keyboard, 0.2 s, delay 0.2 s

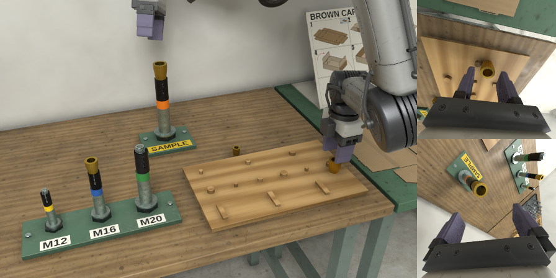R -149 371 1057, -9 91 -41, -11 -41 -90, 94. L 306 602 867, 0 100 0, 32 0 -95, 45. Base. Camera 672, 0 55 84, 100 1 0

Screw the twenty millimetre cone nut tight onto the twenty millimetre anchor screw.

L> f8 s1
